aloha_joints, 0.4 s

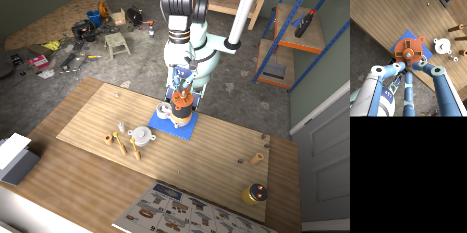R joints -9 -2 124 6 41 80, 368 83 1018, 14 12 -98, 25 -97 -8, 19, tips 0 -18 147, 16 9 146, -15 9 146. Torso joints 251. Base. Camera 782 206 1438, -54 -17 -82, -36 93 4
[-0.157, -0.038, 2.163, 0.110, 0.709, 1.402, 0.14, 0.000, -0.018, 0.147, 0.016, 0.009, 0.146, -0.015, 0.009, 0.146, 0.251, 0.000, 0.000, 0.000]

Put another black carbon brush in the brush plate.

[-0.186, -0.055, 2.135, 0.095, 0.754, 1.426, 0.16, 0.000, -0.020, 0.147, 0.017, 0.009, 0.146, -0.017, 0.010, 0.146, 0.251, 0.000, 0.000, 0.000]
